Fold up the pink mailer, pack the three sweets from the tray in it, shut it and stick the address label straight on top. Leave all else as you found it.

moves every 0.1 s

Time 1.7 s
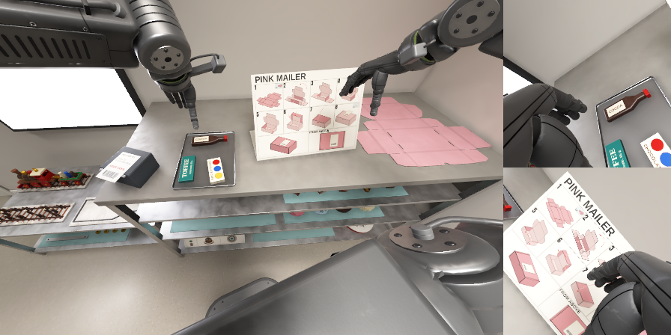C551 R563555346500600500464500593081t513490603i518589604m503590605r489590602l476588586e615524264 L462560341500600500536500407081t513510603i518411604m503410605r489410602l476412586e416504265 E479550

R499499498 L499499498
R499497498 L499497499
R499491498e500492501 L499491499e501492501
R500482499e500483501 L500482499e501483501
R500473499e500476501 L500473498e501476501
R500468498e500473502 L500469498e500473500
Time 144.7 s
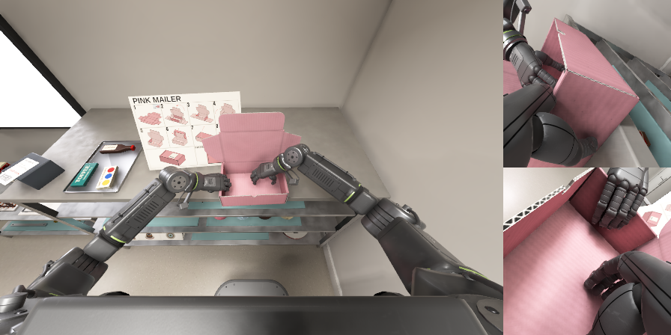C552 R511646344499600508400499505060t511503604i517576605m503575605r489577602l477577591e582602286 L468645334506594534401510491006t511459602i517441604m503440604r489439602l477434592e400611260 E500552

Lt502494498
Lr500501500
Lt502495498i500500499
hold
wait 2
R501495499500501500500t502512500i501493500m500494500r500491500l500493501 L499511502t504487494i500505499m500504499r500503500
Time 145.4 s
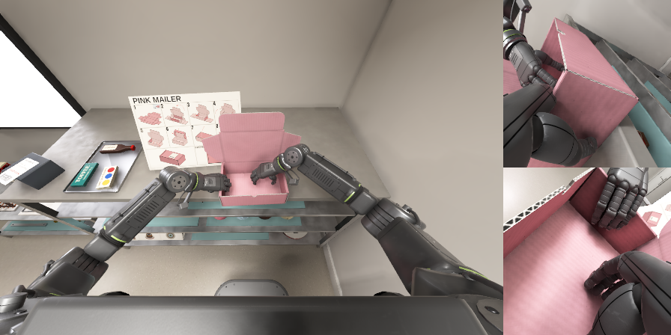C552 R511646344499600508400499506060t511503604i516576605m503575605r489576602l477576591e582602286 L468645334506594534401510491007t511459602i517440604m503440604r489439602l477434592e400611260 E500552

R500478498501503501500t503526498i501486500m500490500l500493501 L499509502t506476485i500512497m501508498r500504499l500501500
R498459495503508503500t504539491i501478498m500487498l500495500 Lt507471481i500515496m501509497r501505499
R497444491506512505500t504537487i500478496m500486497r500493500l499495499 Lm500509497r501505499l500502500
R497439487507515506500t503527487i500480495m500485497r500490500l499492498 Lt506472481
R498437486507516507500t498482507i500502502m500500502r500496500l499504498 L500509500
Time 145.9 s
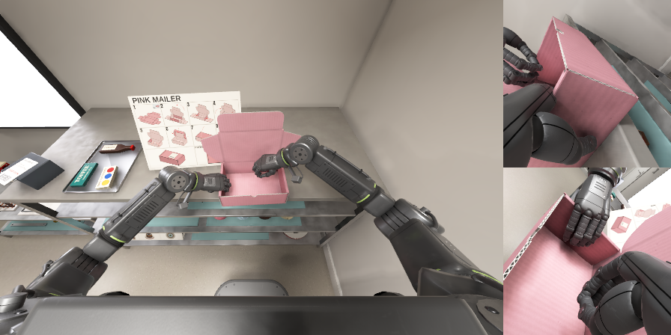C552 R510628340496599515402493519000t515545595i518551603m503555602r489562602l477562592e588600284 L468645334506594534401509491004t512457602i518442604m503441604r490439602l477435592e400610259 E500552

R501437489505517509500t497477510i500507503m500503503r500495500l500502499 Ll500502500
R505437493501517511500t498477508i500506502m500502502r500497500l500497500
R509445499498515511500t499490502
R507464501497509508500m500498500
R504483501 Ll500502500
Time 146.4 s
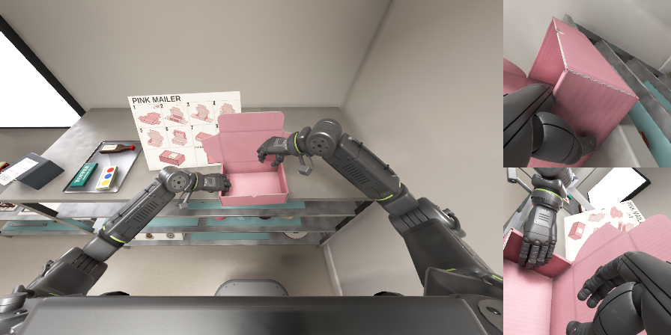C552 R512606338486598517410481538024t513521604i518557605m503558605r489558602l477560592e594595282 L468645334506594534401509491004t511458602i518442604m503441604r490439602l477436592e400610259 E500552

hold
hold
hold
L500500500500500500500l500502500
hold
hold
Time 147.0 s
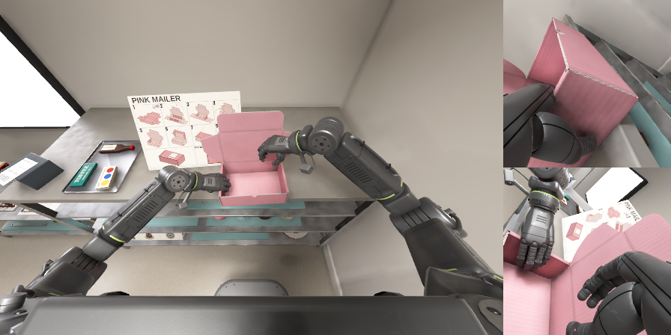C553 R512605338486598517410480539024t512521604i518557605m503558605r489558602l477560592e595595282 L468644333506594533401509491004t512458602i518442604m503441604r490439602l477438592e400610259 E500552

hold
hold
R502494499499501501500 L501505498501500501500
R504488501498503503500 L501508497502500501500
R506484502497504504500 L501509497
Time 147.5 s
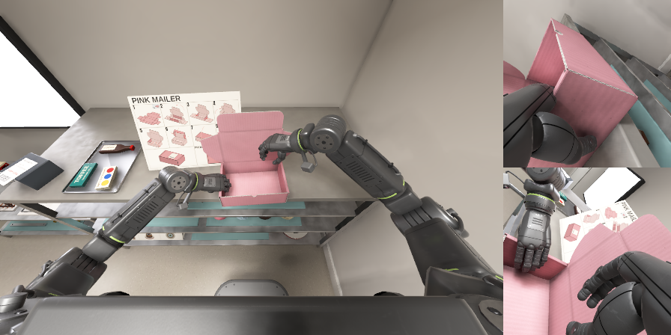C552 R513603338484598516411479540024t512521604i518557605m503558605r489558602l477560592e595595282 L468644333505594534401509491004t511458602i518442604m503441604r490440602l477438592e400610258 E500552

R507481503497505505500
R510472504494507508500 Lr500505499l501503500
R515461506492509511500
R518453507490511513500e514479503
R520450508490512514500e516475503
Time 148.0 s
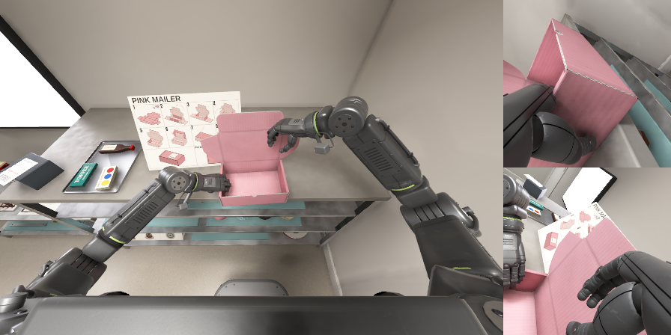C552 R518589340473596509420472553024t512521604i518557605m503558605r489558602l477560592e598590283 L468645333505594534401509491004t511458602i518442604m503441604r489440602l477439592e400610258 E500552

R520450509490513515500e514477502
R519452509489513515500
R517459510489513515500
R515468511489513514500
R512478513490514513500
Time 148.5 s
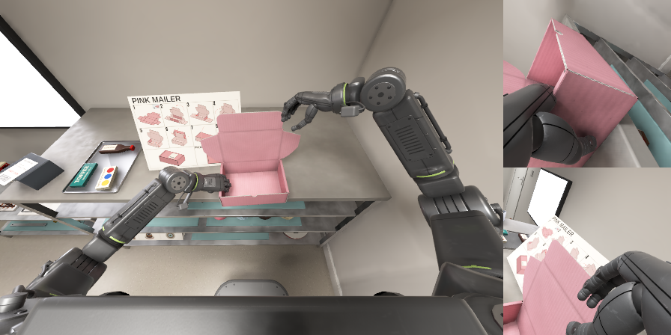C552 R525571344454589501438467571024t512521604i518557605m503558605r489558602l477560592e602583283 L468645333505594534401509491004t511458602i518442604m503441604r489440602l477439592e400610258 E500552

R509486514490515512500
R507494515490516511500
R506499516489516511500
R505502517489516511500
R504504517489517510500
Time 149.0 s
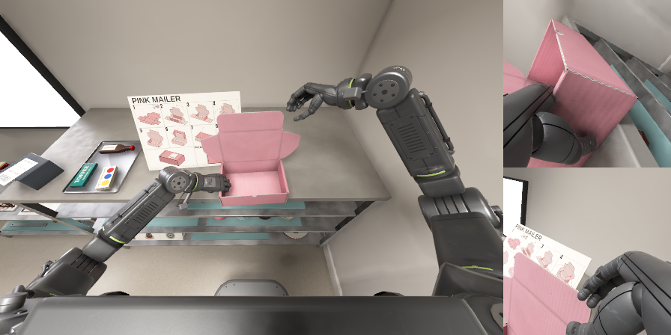C552 R527569351440580500462472588024t512521604i518557605m503558605r489558602l477560592e602584283 L468645333505594534401509491004t511458602i518442604m503441604r489440602l477439592e400610258 E500552

R503505517490517510500
R503506517490517510500
R503506517490516510500
R503507516490516510500
R499508514492513509500
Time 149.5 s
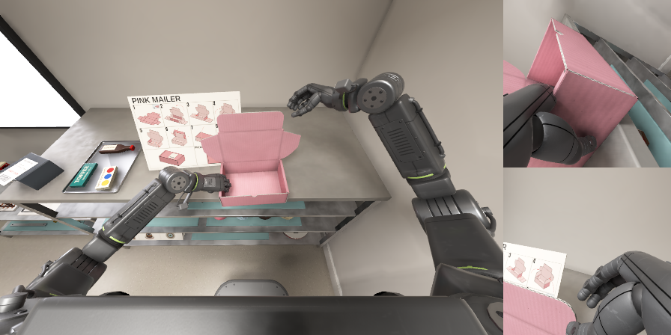C552 R528571358429571504487482598024t512521604i518557605m503558605r489558602l477560592e601586283 L468645333505594534401509491004t511458602i518442604m503441604r489440602l477439592e400610258 E500552

R494511510494510506500
R488514506496506504500
R484516504
R482516502
R481516501
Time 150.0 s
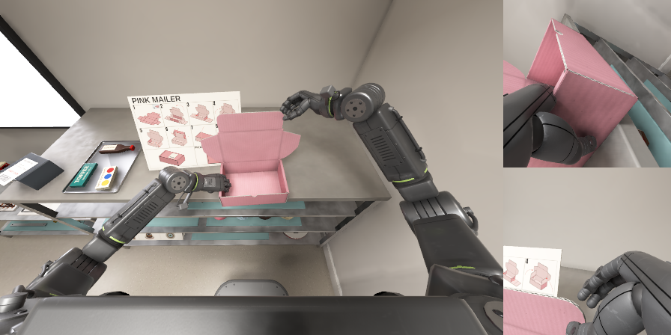C552 R523577361426567506495486599024t512521604i518557605m503558605r489558602l477560592e597590284 L468645333505594534401509491004t511458602i518442604m503441604r489440602l477439592e400610258 E500552

R481517501
R482517501
R487512501
hold
hold
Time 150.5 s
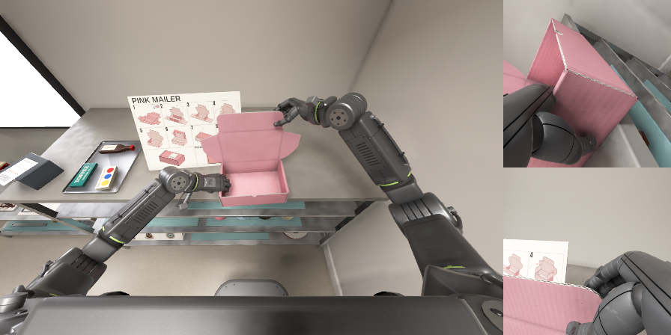C552 R517582361426567506495486599024t512521604i518557605m503558605r489558602l477560592e593593284 L468645333505594534401509491004t511458602i518442604m503441604r489440602l477439592e400610258 E500552

Rt500502500i500498500m500497500r500497500l500498500
Rt500504500i500495500m500495500r500495500l500495500
Rm500495500r500495500
Rt500504500i500495500m500495500r500494500l500494499
Rt500503500i500495500m500495500r500494500l500494499
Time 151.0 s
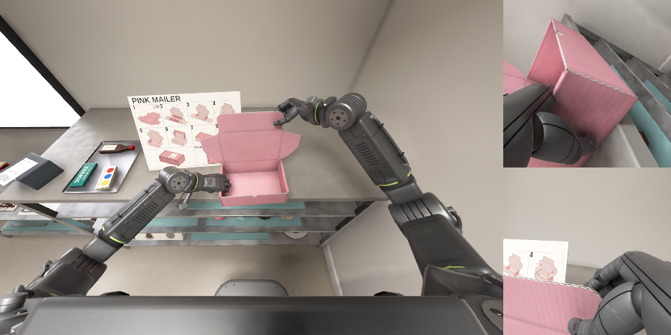C552 R517582361426567506495486599014t513525604i518552605m503551605r489551602l477554592e593593284 L468645333505594534401509491004t511458602i518442604m503441604r489440602l477439592e400610258 E500552

Rt500503500i500495500m500495500r500494500l500494500
Rt500504500i500495500m500495500r500494500l500496500
Rt500504500i500495500m500495500r500494500l500495500
Rt500504500i500495500m500495500l500495500
Rt500504500i500495500m500496500l500495500
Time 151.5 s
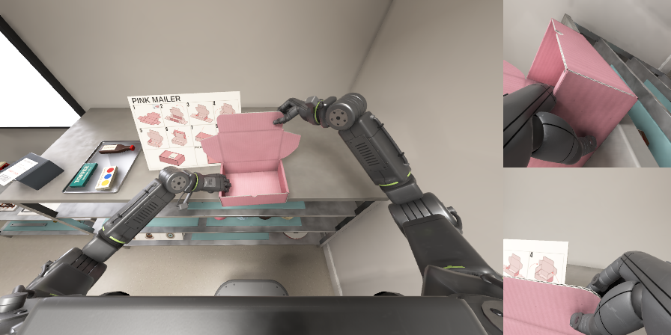C552 R517582361426567506495486599002t513530604i518545606m503544606r489543603l477546592e593593284 L468645333505594534401509491004t511458602i518442604m503441604r489440602l477439592e400610258 E500552

R500500499501500500500t500504500
R500500497508500500500t501507498i500495498m500498499r500495500l500495500
R500501495515500500500t502522490i499488494m501495496
R500501493520500501500t505533480i498481489m501491494
R500501492522500501500t505535478i497479488m501491494r502493497
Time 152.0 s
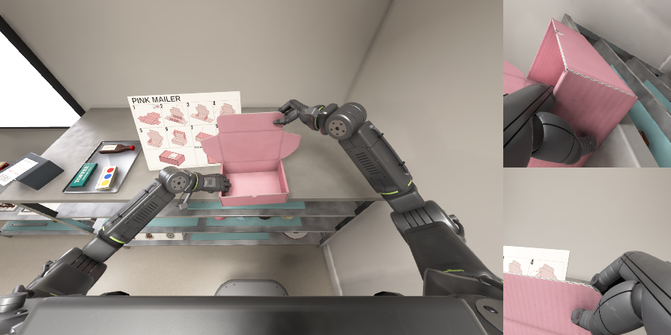C552 R517583360426566515495473596000t514534604i519544606m504542605r489540603l477540592e595596281 L468645333505594534401509491004t511458602i518442604m503441604r489440602l477439592e400610258 E500552

R500501492523500501500t504533479i497477488m500490495r502493496
R500501492523500501500t503532480i497476487
R500502492523500501500i497475487r501495497
R500503492522500502500m497490494
R500502494516500501500
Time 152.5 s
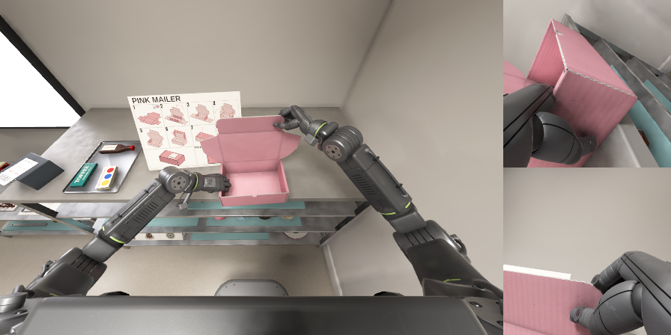C552 R518583357425555536496441581000t515534604i518544606m506541605r489537602l477540592e596603272 L468645333505594534401509491004t511458602i518442604m503441604r489440602l477439592e400610258 E500552

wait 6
R499500500
R499499500t501533479r502496498
hold
hold
R499500500
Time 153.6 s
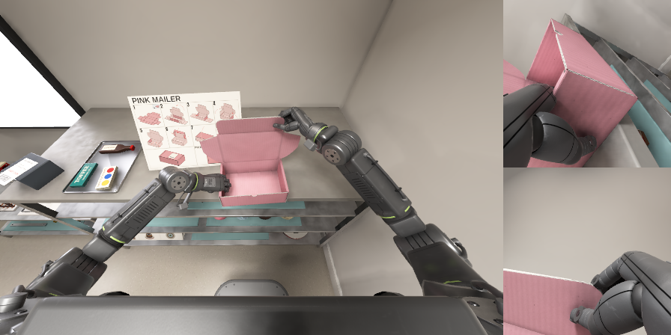C552 R517583357425554538495438578000t515534604i518544606m506541604r490537602l477540592e596604270 L468645333505594534401509491004t511458602i518442604m503441604r489440602l477439592e400610259 E500552

hold
hold
R500501497508501501500
R500503495516501501500
R500504493521500501500
R500504493523500502500
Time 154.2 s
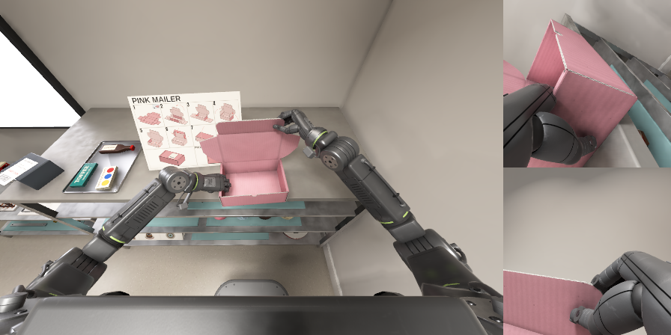C552 R517583356425548545496428570000t515533604i518544606m506541604r490537602l477540592e596606267 L468645333505594534401509491004t511458602i518442604m503441604r489440602l477439592e400610259 E500552

R500504494524500502500t500533479m498492495
R500505494524501502500
R500506494524501502500
R500506493524501502500
R500508494524501502500
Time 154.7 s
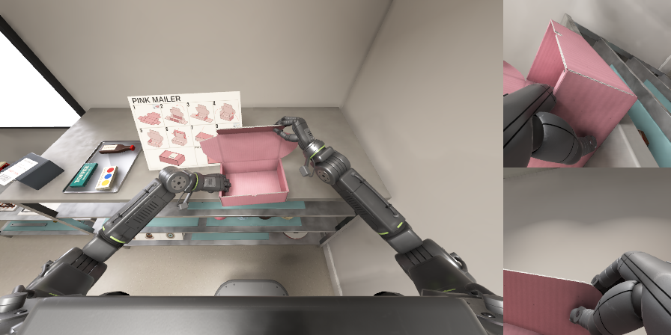C552 R518585354424530557497410543000t515533604i518544606m507541604r490537602l477540592e596608262 L468645333505594534401509491004t511458602i518442604m503441604r489440602l477439592e400610259 E500552

R499508494524501502500
R499509494524500502500
R499509494524500501500
R499510494524500501500
R499510495524501501500
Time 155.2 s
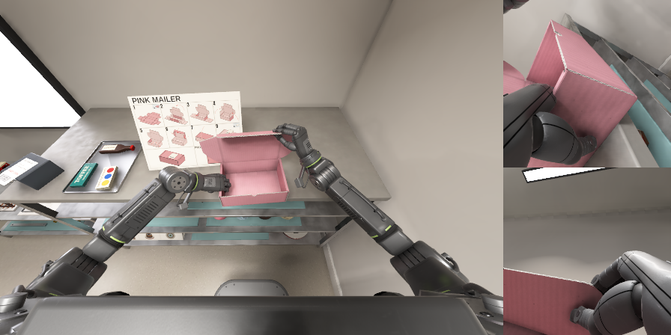C552 R518588351423508564499401511000t515533603i518544606m507541604r490537602l477540592e594610262 L468645333505594534401509491004t511458602i518442604m503441604r489440602l477439592e400610259 E500552

R499511497524501502500t499533480m498491495
R499511498524500502500
R499511499524500502500
R499511499524500501500m502497498r501495497
R499511499523501501500
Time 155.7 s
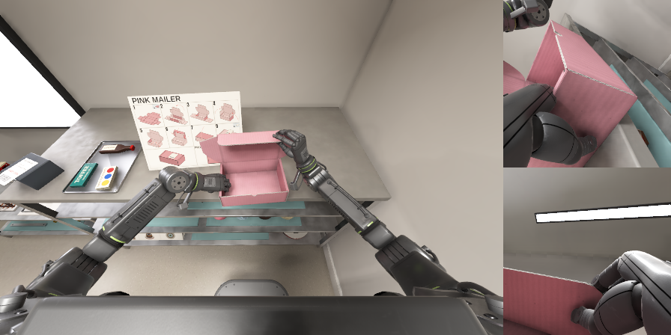C552 R518591350423485562501403477000t514534603i518544606m502541604r490537602l477540592e588613266 L468645333505594534401509491004t511458602i518442604m503441604r489440602l477439592e400610259 E500552

R498510499521501501500t499525487i498481491m501498499r501496498
R498506500509500501500t499509497i499493498m499498500r501499499
R498500500495500500500t500499500i500500499m498499500r501500500l500501500
R499496500485501500500t500498500i500501500m499500499r500501500l500502500
R499494500480501499500i500502500m499501499r500501499l500503500
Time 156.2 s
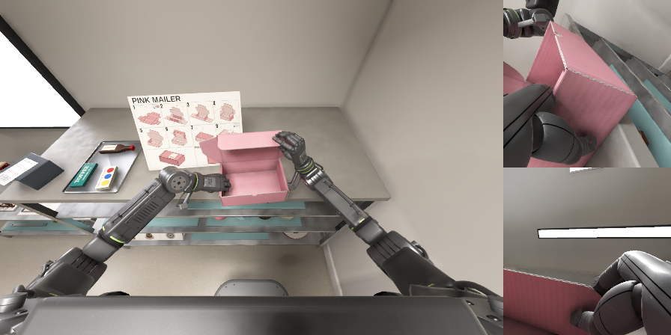C552 R518593350423479561502405469000t514531604i518545606m502542605r489539603l477541592e585613268 L468645333505594534401509491004t511458602i518442604m503441604r489440602l477439592e400610259 E500552

R499493500479501499500t500499499i500505500m500502499r500503500l500503500
R499493501478500499500i500503499r501502500
R499493501478500499500t499493500i500509499m500511500r500510500l500510500
R499492502478500499500t499490501i500510496m500511501r500512500l499513500
R499492502478500499500t499493501i500514496m501512500r500513500l500510500
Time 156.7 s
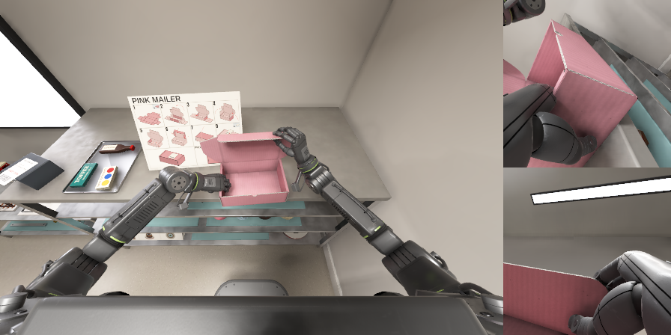C552 R518591350423498564500400496011t514527603i517552606m501549604r489546602l477548592e592612262 L468645333505594534401509491004t511458602i518442604m503441604r489440602l477439592e400610259 E500552

R500492502478500499500t499497501i500511497m502506501r500508500l500507500
R500491503478500499500r500505500l501504500
R500491502479500499500i500498502
R502491501480500499500i500494503l500502500
R506490498481500499500i500493502
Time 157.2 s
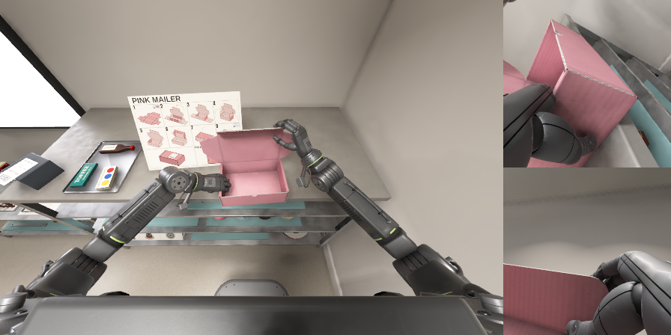C552 R518587351423521561498405530025t513522605i517561604m503557606r489557603l477558592e596610260 L468645333505594534401509491004t511458602i518442604m503441604r489440602l477439592e400610259 E500552

R516488490485500499500
R525485482490500499500i500498500
R532483477493500500500
R533484477495500500500
R523488483497500500500
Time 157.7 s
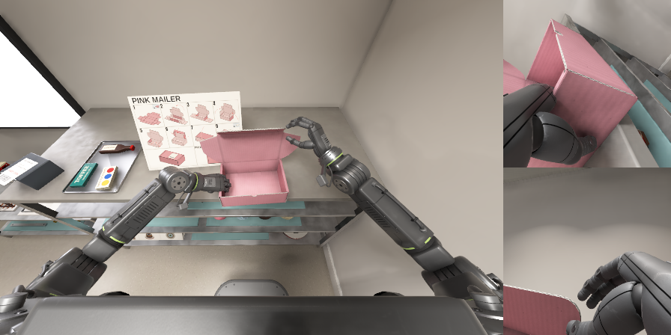C552 R528582345424531557498411546022t513522605i517557605m503557606r489557603l477559592e605604252 L468645333505594534401509491004t511458602i518442604m503441604r489440602l477439592e400610259 E500552

hold
hold
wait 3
R500500499
hold
R500500498
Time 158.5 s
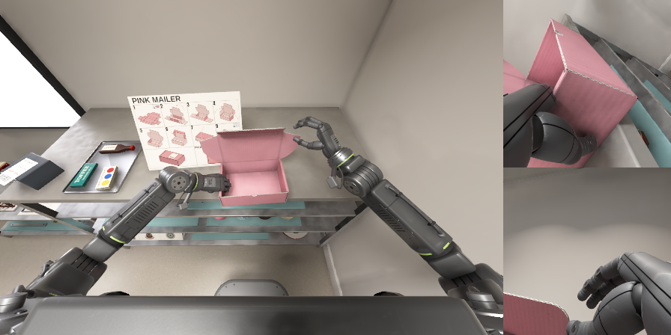C552 R531580342424532557498412547022t513522605i517557605m503557606r489557603l477559592e608602249 L468645333505594534401509491004t511458602i518442604m503441604r489440602l477439592e400610259 E500552

hold
hold
hold
R513509492499506497500t500499500i500501500m500501500r500501500l500501500 L500505498t506474482i499512496l500502500
R527519483498512494500 L500501498t505477485i499510497m501507498
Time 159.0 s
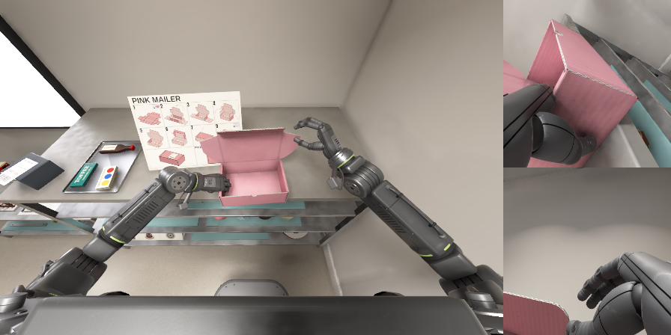C552 R532581342425532558498412547023t513522605i517557605m503557606r489557603l477559592e608602248 L468645333505594534401509491004t511458602i518442604m503441604r489440602l477439592e400610259 E500552

R538527476497516492500 L500497498t505479488i499509498m501506499
R542529474497518491500 L500494498t504481489i500508498r500504499
R543528473497518490500 L494494499t504482490i500507498m500506498r500503499
R544528472496517489500 L488495500t503483491m500505498
R545526471496515487500 L481498500501500500500t502490495i500504499m500503499r500502500
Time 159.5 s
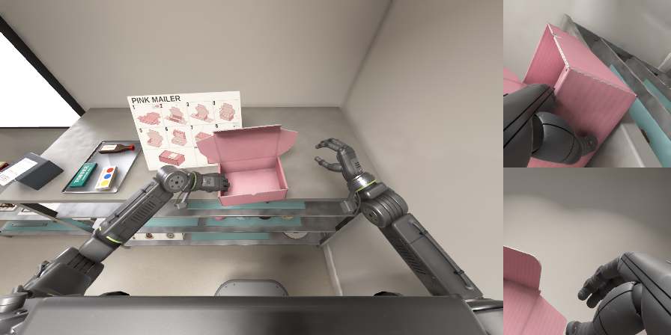C553 R549593332445544571498414551024t513521605i517558605m503558606r489558603l477560592e605606223 L466643333505594534401508491005t512458602i517441605m503441605r489441602l477440592e398609258 E500552

R546524471495513485500 L477499501t502488494
R546522471495511483500 L472499501t501490495i500503499r500501500
R546522472494510483500 L467499502t501489495r500502499
R546521472494510482500 L463499502t502487494i500505499r500503499
R543520473495510483500 L462500502500499500500t501490496i500503500m500503499r500502500
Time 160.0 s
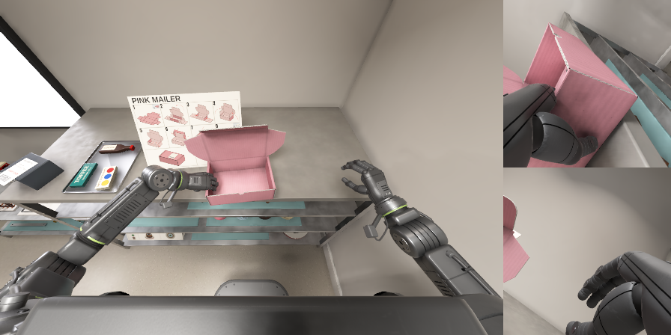C552 R570603320469559575488420559024t513521605i517558605m503558606r489558603l477560592e608594204 L454643334504594535401508491006t512459602i517441604m503441605r489441602l477440592e392605255 E500552

R531514480496507488500 L461500502t502488494i500504499
L461499503t501490495i500503499
L462499503t501489495r501503499
R502501498 L462500503t501490496
L462500502t501489495
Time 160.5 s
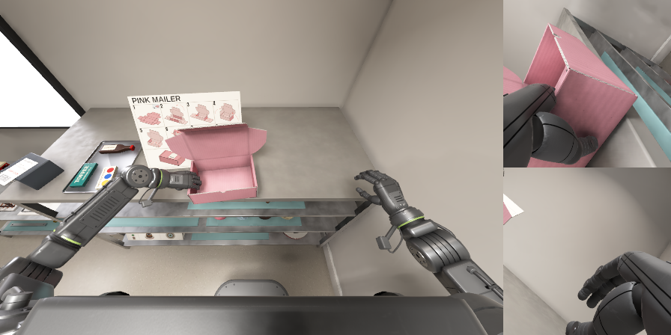C552 R578607316480564574484423562024t513521605i517558605m503558606r489558603l477560592e607589197 L438643335504594535401508491006t512459603i518441604m503441605r490441602l477440592e386599252 E500552

L462499502
L462499502t501490495r500502500
L462499502i500503500
L462499502
L464499502500499500500t501489495r500503499
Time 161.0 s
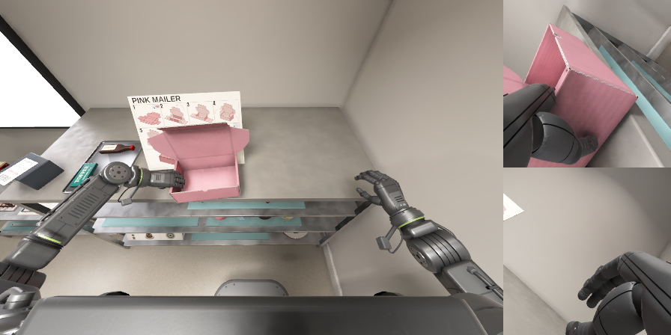C552 R578607316480564574484423562024t513521605i517558605m503558606r489558603l477560592e607589197 L422643336504594535401508491006t512459603i518441605m503441605r490441603l477440592e383595250 E500552

L470499501t501487494i500505499m500504499
L475499501t501489495i500503499m500503499
L479499501t501490495
L481499501t500492496i500502499m500502499r500502500
L488498499501498500500t500497499i500501500m500501500r500501500
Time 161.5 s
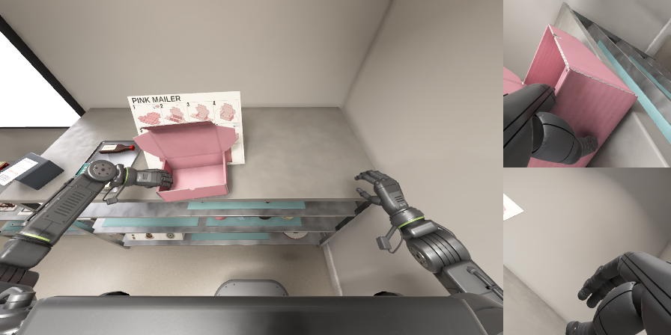C552 R578607316480564574484423562024t513521605i517558605m503558606r489558603l477560592e607589197 L411643337504594535401508490006t512459603i518441604m503441605r489441602l477440592e382594250 E500552

L497495498t500501500i500499500m500499500r500499500l500499500
L503486498t500501500i500498500m500498500r500498500l500498500
L506477498500499500500t500501500i500497501m500497500r500497500l500497500
L506469499t500501499i500497500m500497500r500497500l500497500
L506464499t500507500i500494500m500494500r500495500l500494500
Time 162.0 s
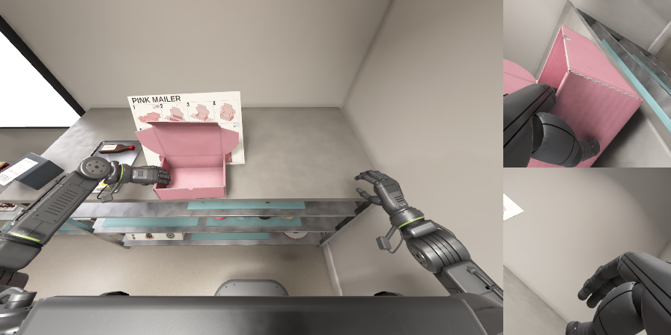C552 R578607316480564574484423562024t513521605i517558605m503558606r489558603l477560592e607589197 L411637337503594535401507488013t512463604i518438605m503438605r489438603l477437592e380591249 E500552

L505460499t501523500i500487500m500489500r500490500l499490500
L504459499500500499500t501530499i500483500m500489500r500490499l499488499
L502469499t501521500i500491500m500494500r500495499l500493499
Lt500508500i500499500m501500500r500500499l501499500
Li500505500m500503500r500503500l501504500
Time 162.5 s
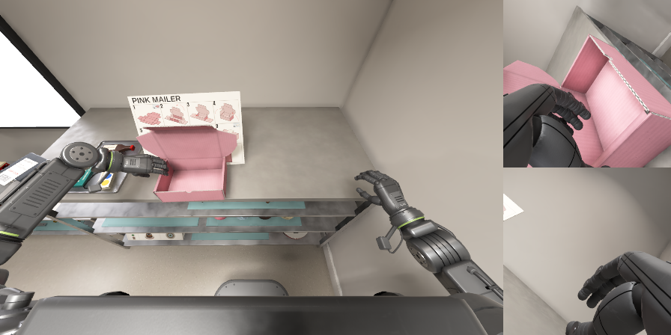C552 R578607316480564574484423562024t513521605i517558605m503558606r489558603l477560592e607589197 L412623337503594535401508488053t513491604i518423605m503427605r489429602l476425591e377585249 E500552

Lt500498501i500506500m500504500r500503500l500505500
Li500505500m500504500
Li500505500l500501500
Li500504500
hold
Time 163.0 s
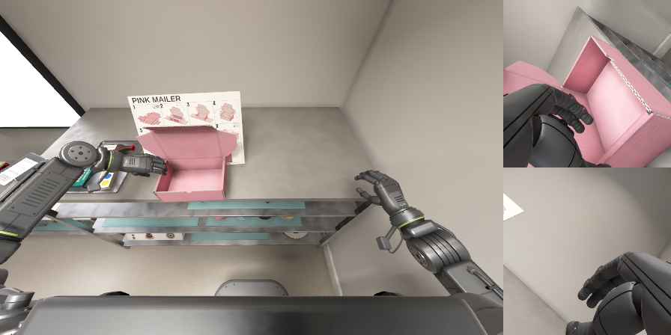C552 R578607316480564574484423562024t513521605i517558605m503558606r489558603l477560592e607589197 L412623337503594535401508488045t513489605i518432605m503432605r489432602l477430592e377585249 E500552

L500498497
R501499499
hold
hold
hold
hold
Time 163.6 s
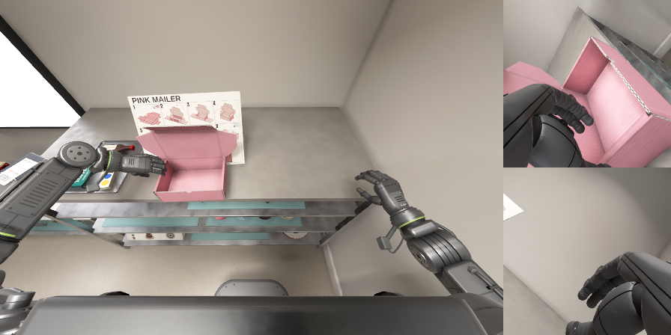C552 R578607316480564574484423562024t513521605i517558605m503558606r489558603l477560592e608589197 L412622337503594535401508488044t513489605i518432605m503432605r489432602l477430592e377585248 E500552

B500505500
B500514500
B500524500
B500532501
B500541501
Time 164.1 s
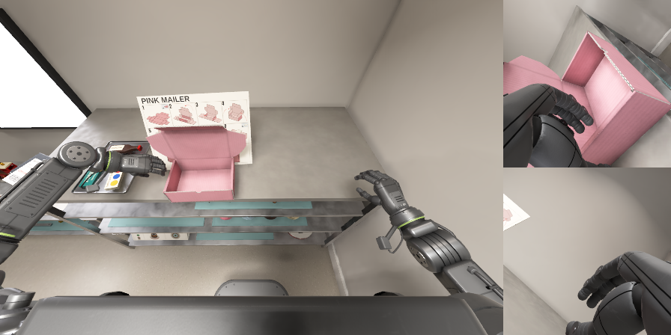C552 R578607316480564574484423562024t513521605i517558605m503558606r489558603l477560592e609589197 L412622337503594535401508488044t513489605i518432605m503432605r489432602l477430592e378585248 E500552

B500548501
B499554501
B499559501
B500562501
B500564501
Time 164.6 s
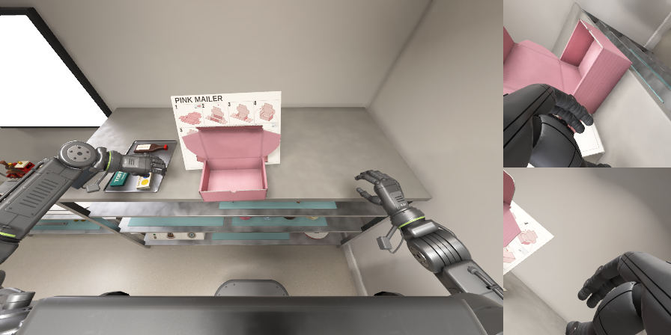C552 R578607316480564574484423562024t513521605i517558605m503558606r489558603l477560592e611589197 L412622337503594535401508488044t513489605i518432605m503432605r489432602l477430592e380585249 E500552

B500564501
B500563501
B500561501
B499557501
B499551501
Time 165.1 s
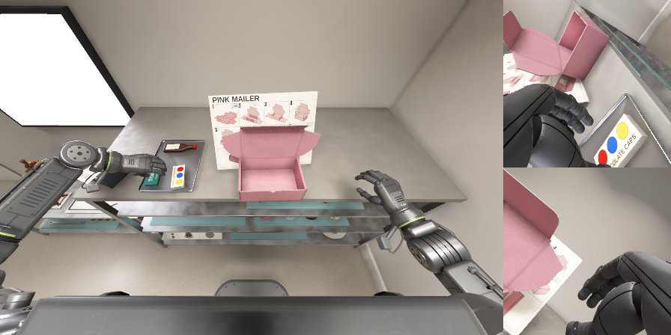C553 R579607316480564574483424562024t513521605i517558605m503558606r489558603l477560592e611589197 L413623337503594535401508488044t513489605i518432605m503432605r489432602l477430592e380585248 E500552

B500544501
B500536500
B500527500
B500518500
B500509500
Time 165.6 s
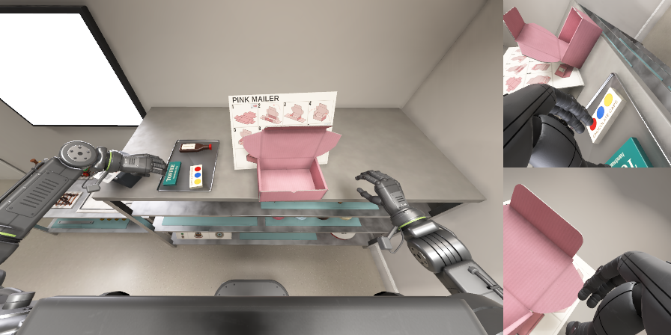C552 R579607316480564574484424562024t513521605i517558605m503558606r489558603l477560592e609589197 L413623337503594535401508488044t513489605i518432605m503432605r489432602l477430592e378585248 E500552

hold
hold
hold
hold
hold
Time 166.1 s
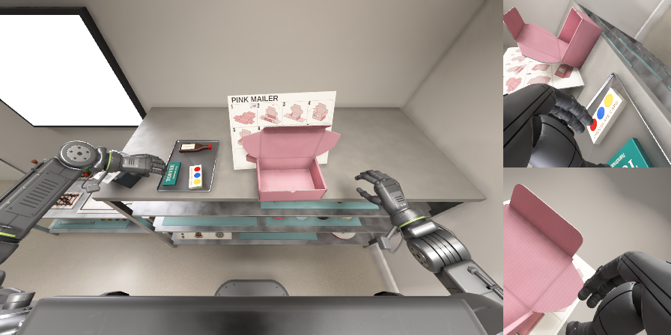C552 R578607316480564574484423562024t513521605i517558605m503558606r489558603l477560592e607589197 L412622337503594535401508488044t513489605i518432605m503432605r489432602l477430592e377585248 E500552

L504508515497504498500t500504500i500496500m500496500r500496500l500496500
L510515531493509496500t500509500i500491500m500491500r500491500l500494500e522516547
L514519543490511495500e529512565
L514518544487510496500r500495500e531500569
L508512536485506499500l500498499e528490561
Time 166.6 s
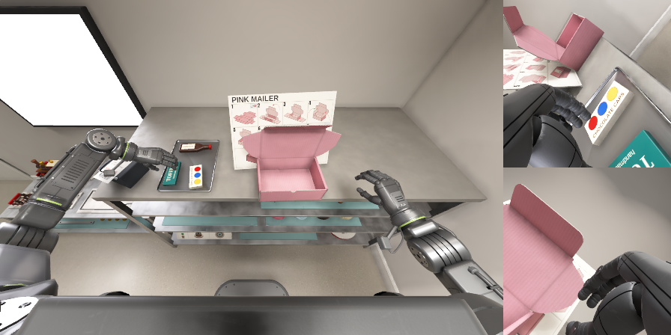C553 R578607316480564574484424562024t513521605i517558605m503558606r489558603l477560592e608589197 L416629349512597522401513498061t512497605i518424605m503424605r489423602l477424591e385589266 E500552

L502505525484502503500e520478550
L495499515484498505500e511469539
L491496510485496507500e507466531
L492496506489495505500e504474520
hold
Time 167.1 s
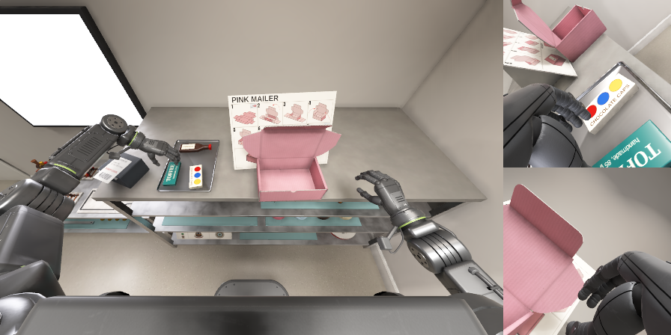C553 R578607315480564574484423562024t513521605i517558605m503558606r489558603l477560592e607589197 L415629355506600501400506493062t513498605i518424605m503423605r489423602l478425592e391578283 E500552

L498499500
hold
hold
hold
L500510499
L500521499e505503504
